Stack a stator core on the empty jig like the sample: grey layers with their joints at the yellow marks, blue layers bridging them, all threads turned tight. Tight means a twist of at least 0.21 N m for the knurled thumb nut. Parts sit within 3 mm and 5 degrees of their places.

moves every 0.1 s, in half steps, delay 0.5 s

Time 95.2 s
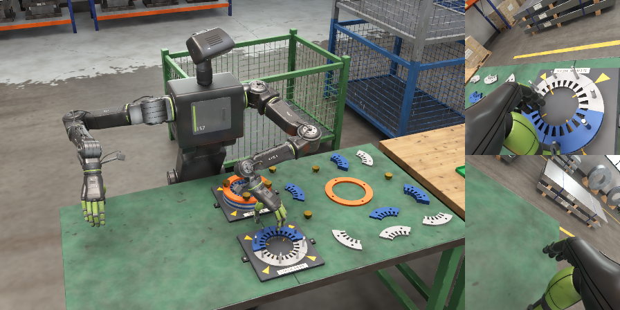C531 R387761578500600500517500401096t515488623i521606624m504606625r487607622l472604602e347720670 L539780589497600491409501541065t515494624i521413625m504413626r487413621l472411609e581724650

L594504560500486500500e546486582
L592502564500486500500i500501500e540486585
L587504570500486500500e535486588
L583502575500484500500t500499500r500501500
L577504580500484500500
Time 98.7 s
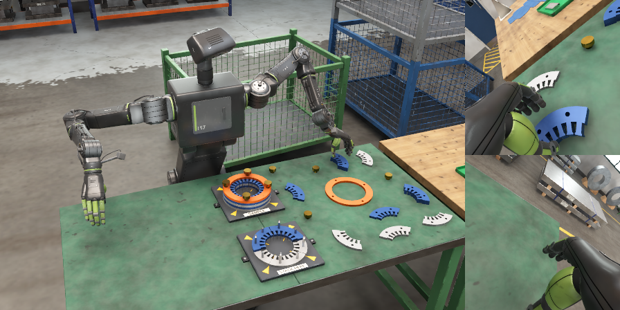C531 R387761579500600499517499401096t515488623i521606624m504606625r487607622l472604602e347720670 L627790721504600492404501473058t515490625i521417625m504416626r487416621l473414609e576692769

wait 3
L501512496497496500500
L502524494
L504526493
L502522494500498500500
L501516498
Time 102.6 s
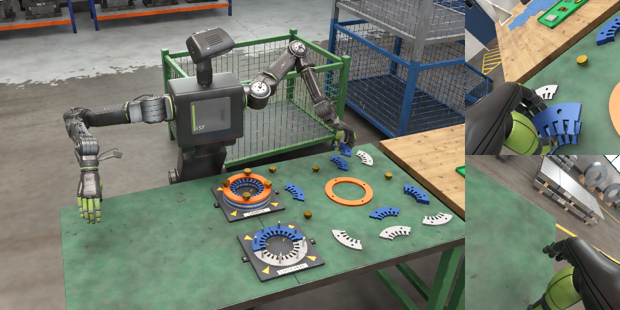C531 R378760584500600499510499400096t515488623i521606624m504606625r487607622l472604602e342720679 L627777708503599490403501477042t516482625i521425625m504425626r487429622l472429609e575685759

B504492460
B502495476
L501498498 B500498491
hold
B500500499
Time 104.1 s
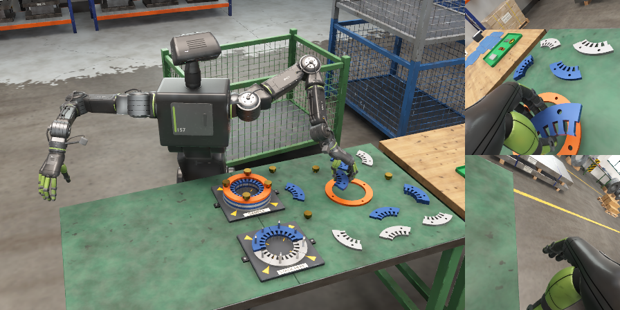C531 R338761614500600499478499403096t515488623i521606624m504606625r487607622l472604602e335720713 L614777652500599490400501509042t515482624i521425625m504425626r487429622l472429609e581685720

B501497485
B502497484
B502496483
B502496483
B501497483
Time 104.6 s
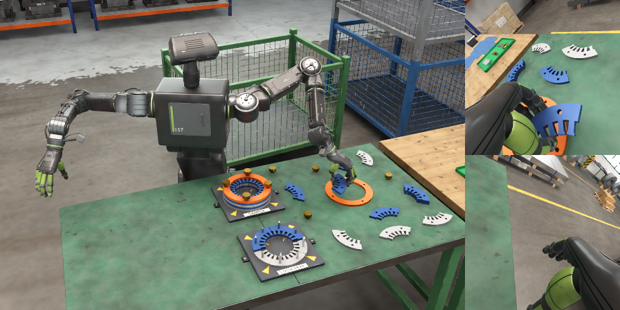C531 R333761620500600499472499404096t515488623i521606624m504606625r487607622l472604602e335720720 L610777644499599490401501514042t515482624i521425625m504425626r487429622l472429609e581685713

B501497483
B501497483
B502497483
B502497483
B502496483
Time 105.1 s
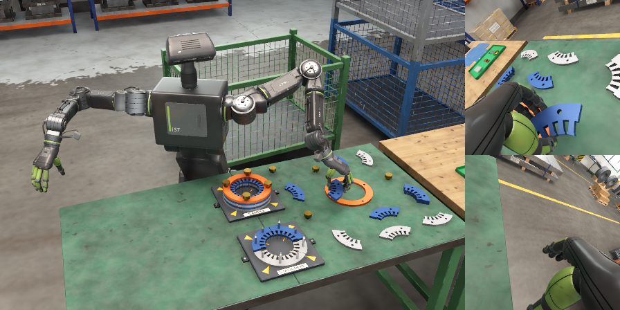C531 R326761628500600499466499406096t515488623i521606624m504606625r487607622l472604602e335720728 L605777633499599490402501521042t515482624i521425625m504425626r487429622l472429609e580685704

B501496484
B501497485
B501498486
B501498487
B501497488
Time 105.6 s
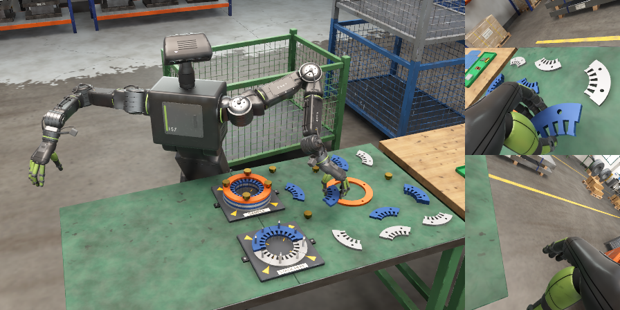C531 R321761636500600499460499408096t515488623i521606624m504606625r487607622l472604602e336720735 L599777624498599490404501527042t515482624i521425625m504425626r487429622l472429609e579685696

B501497489
B501498490
Lt498476494r500504499 B501499491
B501499492
B501499494
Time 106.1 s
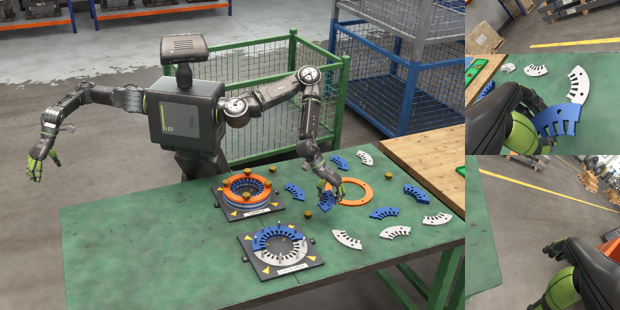C531 R316761644500600499455499411096t515488623i521606624m504606625r487607622l472604602e337720742 L593777616498599490405501532042t515482624i521425625m504425626r487429622l472429609e577685689

B501499496
B500499497
Lt501476495i500512498
hold
hold
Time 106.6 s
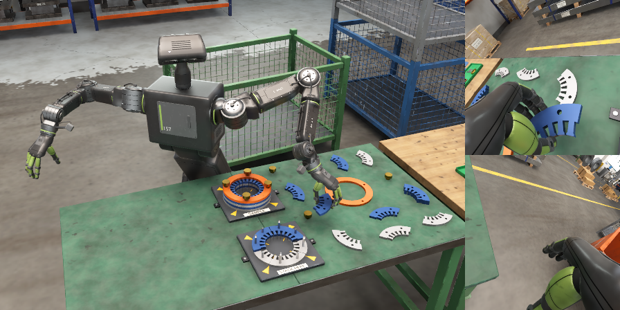C531 R314761649500600499452499412096t515488623i521606624m504606625r487607622l472604602e338720745 L589777611497599490407501536042t514482624i521426625m504425626r487428622l472429609e576685685

hold
hold
hold
hold
Lt502476494
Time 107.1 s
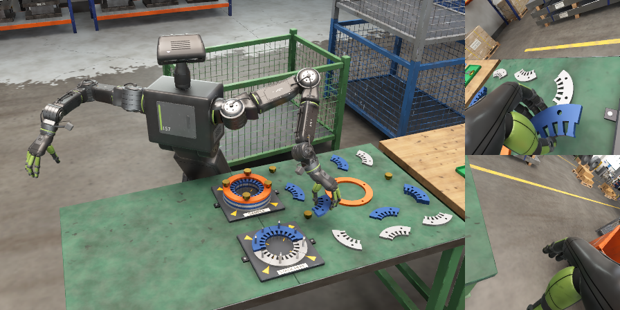C531 R313761650500600499451499413096t515488623i521606624m504606625r487607622l472604602e338720746 L589777610497599490407501536042t514482625i521426625m504425626r487428622l472429609e576685685

hold
hold
hold
hold
hold
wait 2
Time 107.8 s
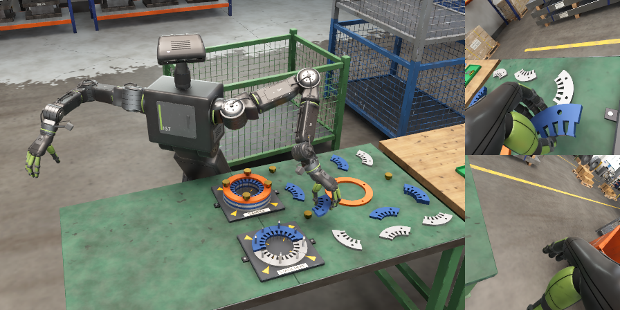C531 R313761650500600499451499413096t515488623i521606624m504606625r487607622l472604602e338720746 L589777610497599490407501536042t515482624i521426626m504425626r487428622l472429609e576685685

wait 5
L486496477
L470496453500502500500
L458496432501504498500
L450494420501506498500
L446494416500506500500
L446494416500504500500
L446494416500504500500
L447494417500506500500
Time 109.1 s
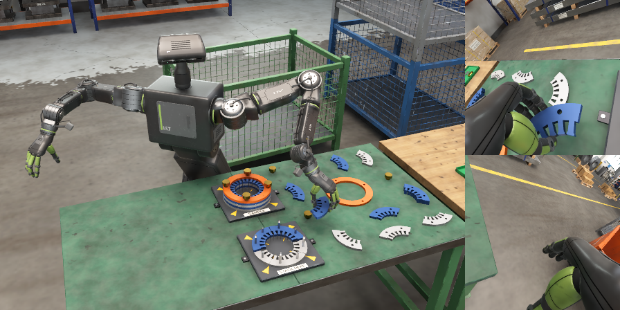C531 R313761650500600499451499413096t515488623i521606624m504606625r487607622l472604602e338720746 L584777603497599490407501537042t515482624i521425626m504425626r487428622l472429609e579688676

L450494420498506499500
L454496425498504499500
L465502446
L478508470500502500500
L491506489
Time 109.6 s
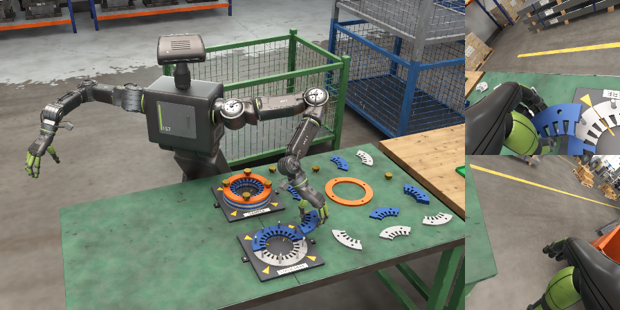C531 R313761650500600499451499413096t515488623i521606624m504606625r487607622l472604602e338720746 L570776580497600491409501542042t515482624i521425626m504425626r487428622l472429609e582698654

hold
hold
hold
hold
hold
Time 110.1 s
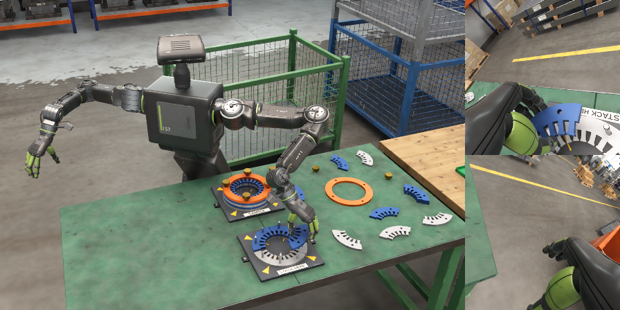C531 R313761649500600500451500413096t515488623i521606624m504606625r487607622l472604602e338720746 L561778566497600492411501545042t515482624i521425626m504425626r487428622l472429609e580705641

hold
hold
L500494503
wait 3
L500506500500498500500
L502516501499498502500
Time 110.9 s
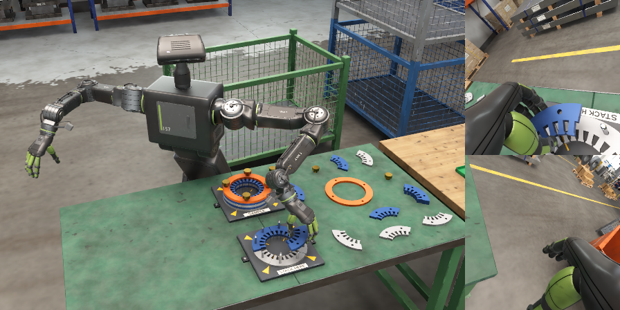C531 R313761649500600500451500413096t515488623i521606624m504606625r487607622l472604602e338720746 L561778566497600491411501545042t515482624i521425626m504425626r487428622l472429609e580704641

L502512501499498502500
L502500501
hold
Lm500506499r501505498
hold
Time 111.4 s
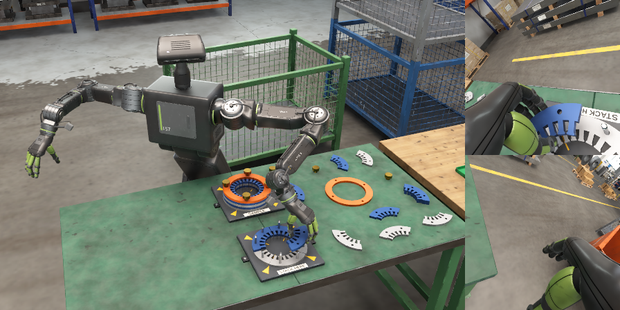C531 R313761649500600500451500413096t515488623i521606624m504606625r487607622l472604602e338720746 L561780566497600491410501544042t515482624i521425626m504425626r487428622l472429609e580705641

hold
L500498500i499513497r500503499
L500500500
L498504499
L498506499
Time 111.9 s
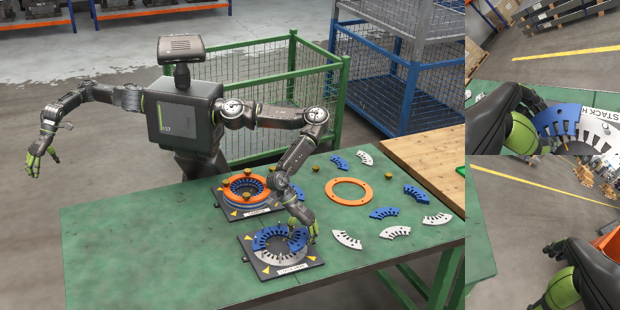C531 R313761649500600500451500413096t515488623i521606624m504606625r487607622l472604602e338720746 L561781566496599491410501543042t515482624i521425626m504425626r487429621l472429609e580705641

L499506502
L499506502
L499508502
L500508500
L500506500499500502500
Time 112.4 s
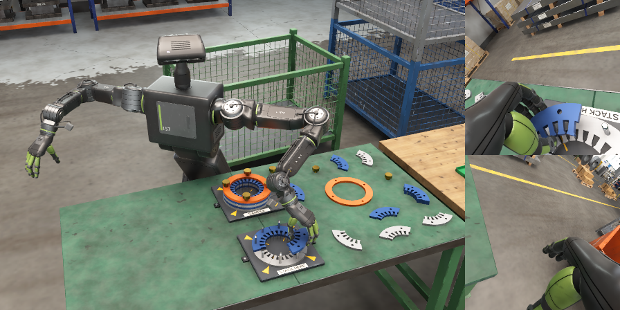C531 R313761649500600500451500413096t515488623i521606624m504606625r487607622l472604602e338720746 L561782566496599490410501543042t515482624i521425625m504425626r487428621l472429609e580705640

L500506500
L500506500
L499506502
L499506502
L500508500
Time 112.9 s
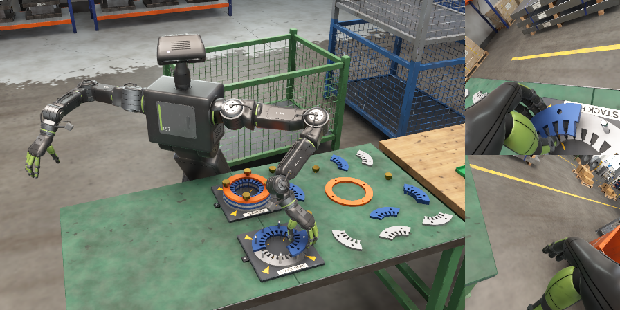C531 R313761649500600500451500413096t515488623i521606624m504606625r487607622l472604602e338720746 L561785566496599490410501543042t515482624i521425625m504425626r487428621l472429609e579706639

L498508499
L497506500
L499506502
L500508500
L500508500
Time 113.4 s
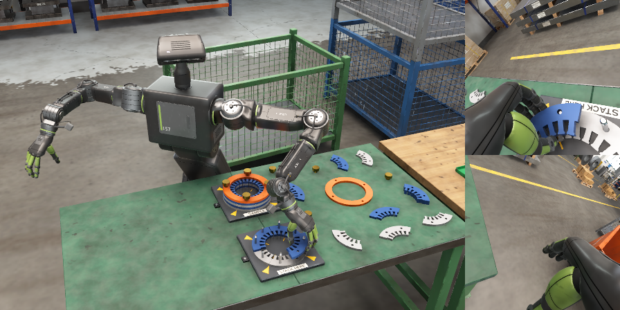C531 R313761649500600500451500413096t515488623i521606624m504606625r487607622l472604602e338720746 L562788566496599490410500543042t515482624i521425625m504425626r487428621l472429609e579706638

L499506502
L499506502
L500506500
L500504500
hold
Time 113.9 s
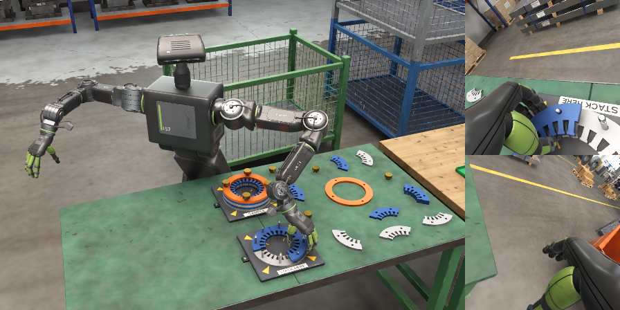C531 R313761649500600500451500413096t515488623i521606624m504606625r487607622l472604602e338720746 L561791566496599490410500543042t515482624i521425625m504425626r487428621l472429609e579707637

hold
hold
L499498502t500488498i500507499m500504499r500502500
Lt499500500i500501500m500501500r500501500
Lt500502500i500498500m500498500r500498500l500498500
